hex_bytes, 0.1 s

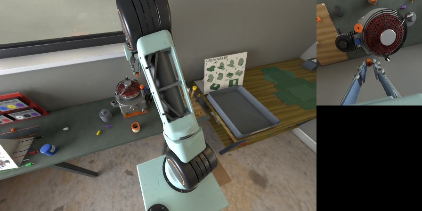R -145 467 649, -6 98 18, -95 0 -32, 22. Base. Camera 1539, 0 79 61, 100 0 0

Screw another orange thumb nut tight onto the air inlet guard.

78E8E97B67E97F3793FFB800800800
